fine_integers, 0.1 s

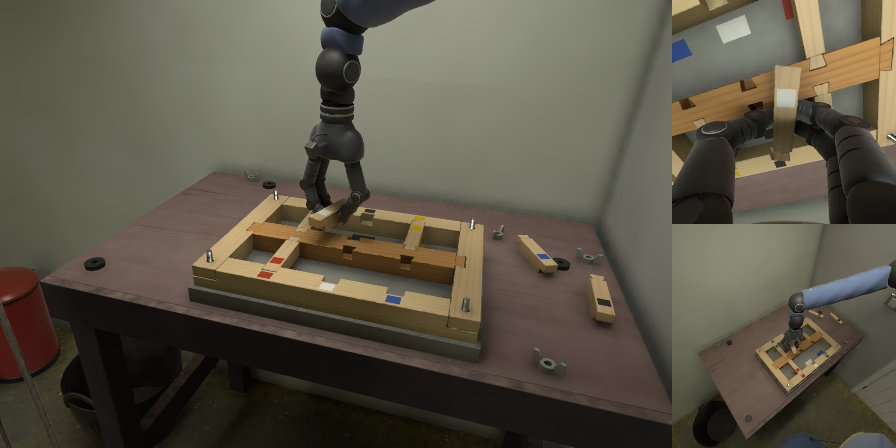R 649 -356 121, 1 0 -100, 38 93 0, 20, tips 0 -21 176, 15 21 178, -15 21 178. Base. Camera -142 -558 499, 87 22 -45, 26 -97 3
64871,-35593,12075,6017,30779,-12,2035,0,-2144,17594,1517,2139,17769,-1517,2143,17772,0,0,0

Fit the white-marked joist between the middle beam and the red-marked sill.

60506,-37241,11924,3729,31229,63,541,0,694,16233,1517,-157,16873,-1517,-151,16877,-4,-6,1
